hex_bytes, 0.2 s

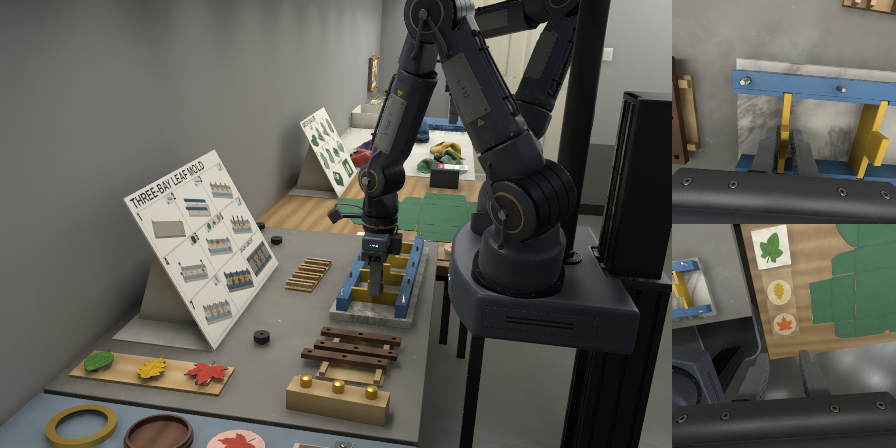R 319 258 1715, 0 100 0, 26 0 97, 34. L 96 515 1183, 0 100 0, 21 0 98, 16. Base. Camera 570, 1 31 95, 100 -3 0

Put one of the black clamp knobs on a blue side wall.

8457CC8208017FF7D5B1B80080179D800800800CC3800800800
